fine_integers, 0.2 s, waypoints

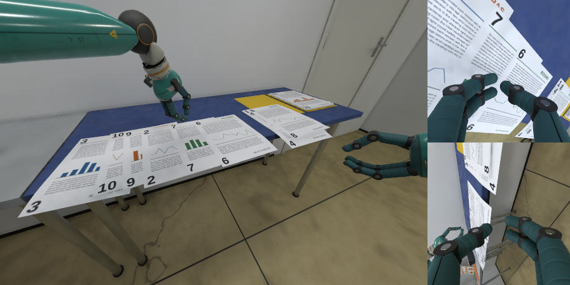R 472 -347 809, 62 61 -50, -36 -35 -86, 18, tips 0 -18 145, 12 17 147, -12 17 146. L 645 100 843, 35 -23 -91, 77 -47 42, 3, tips 0 11 145, 12 -10 147, -12 -9 147. Base. Head 0 35. Camera 196 0 1040, 82 0 -57, 0 -100 0
47169,-34740,80904,-19686,8222,-4745,1775,0,-1805,14542,1151,1683,14665,-1151,1676,14647,64483,10003,84335,23928,13318,2811,290,0,1053,14503,1152,-967,14668,-1152,-928,14668,0,0,0,5,6109

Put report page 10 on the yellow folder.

46412,-30322,79225,-19451,7758,-4678,1794,0,-1853,14539,1152,1656,14656,-1152,1736,14644,64480,10006,84365,23925,13314,2818,304,0,1070,14509,1152,-1010,14732,-1151,-919,14672,1,-5,0,7,6109
